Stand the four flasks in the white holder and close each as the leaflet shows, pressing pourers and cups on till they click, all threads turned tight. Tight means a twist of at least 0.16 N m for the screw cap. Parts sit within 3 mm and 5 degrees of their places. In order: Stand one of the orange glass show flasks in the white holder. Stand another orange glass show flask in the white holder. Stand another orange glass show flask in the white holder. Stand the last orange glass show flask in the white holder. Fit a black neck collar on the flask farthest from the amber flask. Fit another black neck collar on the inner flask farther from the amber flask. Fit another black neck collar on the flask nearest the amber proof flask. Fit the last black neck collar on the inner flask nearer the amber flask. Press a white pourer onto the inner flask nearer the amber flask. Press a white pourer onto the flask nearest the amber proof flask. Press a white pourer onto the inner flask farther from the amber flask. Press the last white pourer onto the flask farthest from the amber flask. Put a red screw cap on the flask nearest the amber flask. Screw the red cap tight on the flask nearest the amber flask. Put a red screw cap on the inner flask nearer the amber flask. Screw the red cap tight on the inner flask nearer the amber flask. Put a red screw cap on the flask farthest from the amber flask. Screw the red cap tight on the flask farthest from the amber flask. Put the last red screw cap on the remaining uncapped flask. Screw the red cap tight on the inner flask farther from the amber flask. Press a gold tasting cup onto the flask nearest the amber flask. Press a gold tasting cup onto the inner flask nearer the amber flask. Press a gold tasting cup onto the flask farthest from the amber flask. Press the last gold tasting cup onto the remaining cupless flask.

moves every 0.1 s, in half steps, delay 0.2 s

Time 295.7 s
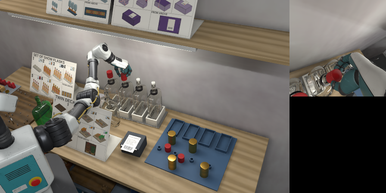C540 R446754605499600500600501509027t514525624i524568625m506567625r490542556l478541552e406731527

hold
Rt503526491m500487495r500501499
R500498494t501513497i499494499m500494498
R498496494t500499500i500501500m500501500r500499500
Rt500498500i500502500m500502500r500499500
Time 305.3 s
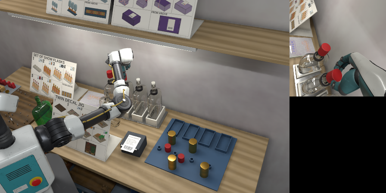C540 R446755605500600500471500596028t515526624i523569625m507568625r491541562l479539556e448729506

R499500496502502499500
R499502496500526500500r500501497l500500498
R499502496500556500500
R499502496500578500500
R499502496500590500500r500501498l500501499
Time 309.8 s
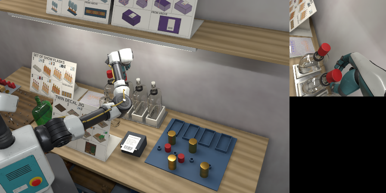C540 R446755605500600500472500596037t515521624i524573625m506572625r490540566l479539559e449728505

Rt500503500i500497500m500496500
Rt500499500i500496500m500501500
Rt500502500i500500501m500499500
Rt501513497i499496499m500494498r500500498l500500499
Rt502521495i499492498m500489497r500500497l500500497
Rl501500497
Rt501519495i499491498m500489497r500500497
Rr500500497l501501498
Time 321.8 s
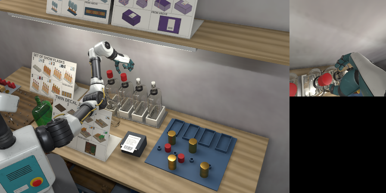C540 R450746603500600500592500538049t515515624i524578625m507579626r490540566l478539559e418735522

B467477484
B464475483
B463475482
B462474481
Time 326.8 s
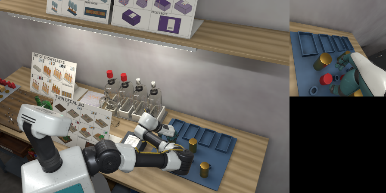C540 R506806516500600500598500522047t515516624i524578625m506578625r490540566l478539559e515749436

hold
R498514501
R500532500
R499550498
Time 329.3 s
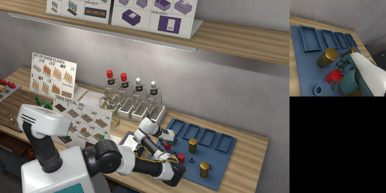C540 R505813516500600500597500523029t516524624i523568625m506568625r490540565l479539558e507762433

R477418582498466501500l501501498
R486424593501464502500r500500497l500501498
R496432598503462501500r500500497l500500498
R501436599502462499500
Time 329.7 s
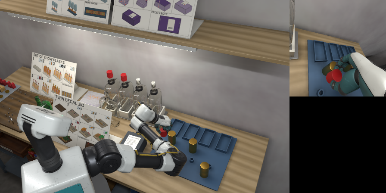C540 R500794530500600498590501544028t516525624i524567625m507568625r491540561l479540555e505758446

R505438597502462499500r499501498l500501498
R506438595502460499500
R509436588502460499500
R511436584502460499500r500501499l500501499
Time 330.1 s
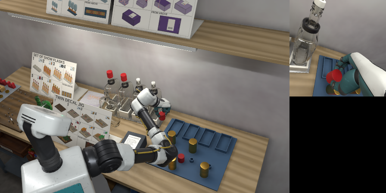C540 R501782550500600499575501566028t516525624i524567625m507568625r490541558l479540552e495758460

R510436578503460501500
R508436572503460501500
R507434566504460500500r500501499
R505436558504460500500
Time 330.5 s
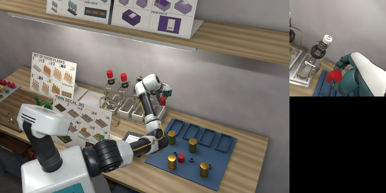C540 R502771566500600499557501582028t516525624i524567625m507568625r490542557l478542551e488753471

R503436547502460499500
R499436540502460499500
R494438532502460499500
R489442525501460497500
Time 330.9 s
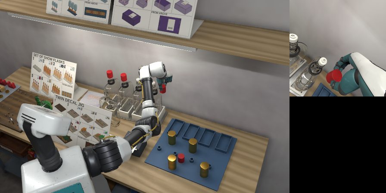C540 R504759578500600499532501595028t516525624i524567625m507568625r490542556l478542551e481742483

R484450516501460497500
R477454512502460499500
R471462506500460500500
R469468502501462502500
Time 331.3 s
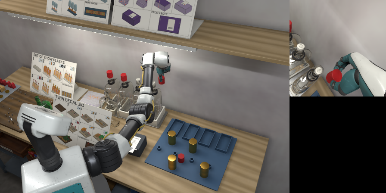C540 R502747585500600499501501600028t516525624i524567625m507568625r490542556l478542551e474724492

R462476499501462502500
R461482498501464502500
R465488496500470500500
R475490494502480499500
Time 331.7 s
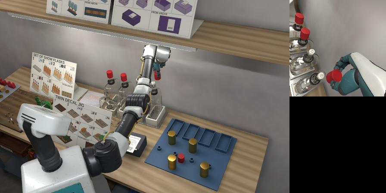C540 R496742586500600500477500597028t516525624i524567625m507568625r490542556l478542551e472716494

R484494493502490499500
R493496492
hold
hold
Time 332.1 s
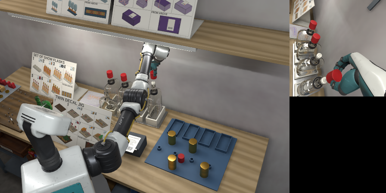C540 R491741587500600500462500593028t516525624i524567625m507568625r490542556l478542551e470711495

hold
hold
R496506489
R492514484
R493520481
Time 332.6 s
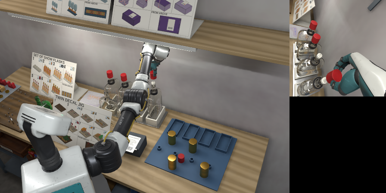C540 R491741586500600500462500592028t516525624i524567625m507568625r490542556l478542551e470711495

R496514486
R497508490
hold
hold
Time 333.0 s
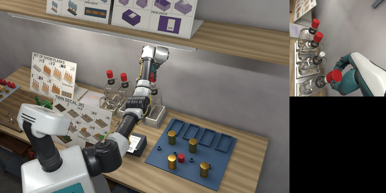C540 R491745584500600500462500593028t516525624i524567625m507568625r490542556l478542551e473721493

hold
hold
R499496494
R499496491
hold
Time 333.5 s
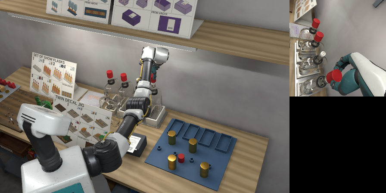C540 R490745584500600500462500593028t516525624i524567625m507568625r490542556l478542551e473721493

R499496491
hold
Rt501527491i499488497m499484493r500501500
hold
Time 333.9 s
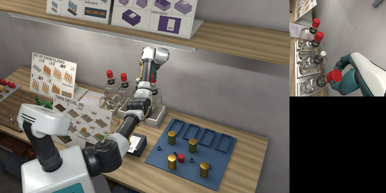C540 R491745584500600500462500593028t516525624i524567625m507568625r490542556l478542551e473722492

R497500495
R497512495
R500524496
R500532496
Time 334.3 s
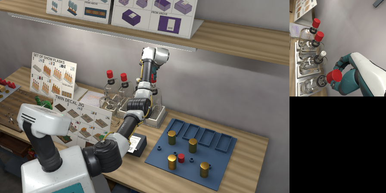C540 R490746584500600500462500593027t515525624i524567625m507568625r490543556l478542551e474723492

R500530496
R499524494
R497516495500500500500
hold
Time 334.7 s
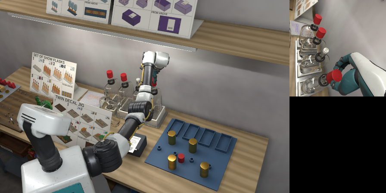C540 R491752584500600500462500593027t515525624i524567625m507568625r490543556l478542551e474727491

R499502494
hold
hold
R499502494500536500500
R499502494500570500500
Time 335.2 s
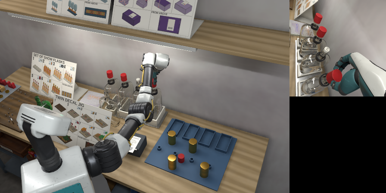C540 R490754584500600500462500593027t515525624i524567625m507568625r490543556l478542551e475728491

R497502495500590500500
R498502497498594501500t504527491m499483493
R495502496497596499500
R497502495497596499500
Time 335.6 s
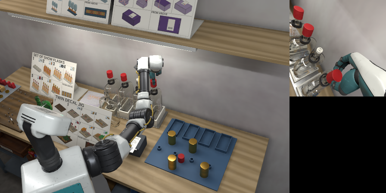C540 R491754584500600501499499600027t513525624i525567625m507568625r490543556l478542551e474737488

R497502495499598498500
R498502497499596498500
R497502495499580498500
R497502495499562498500
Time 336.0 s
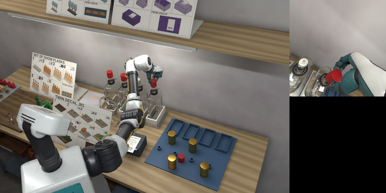C540 R491754584499600500561500579027t514525624i525567625m506568625r490543556l478542551e463738491

R499502494499552498500t505527491i497488496
R497502495498548501500
R497502495498532501500
hold
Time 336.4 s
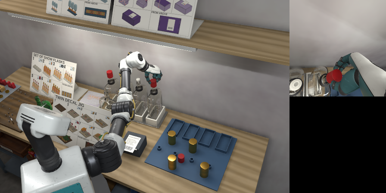C540 R491754584500600501590500543027t515525624i524567625m506568625r490543556l478542551e453727496

R496502493499504498500
hold
hold
R497498495t501516496i499493498m500491497
